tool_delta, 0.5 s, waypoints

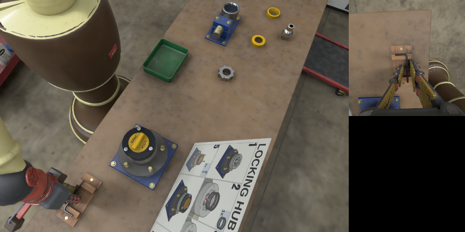R -284 694 58, 0 100 -1, -88 0 47, 20. Camera 726, 1 91 40, 100 -1 0

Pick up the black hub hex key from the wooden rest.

R500500505500500500480
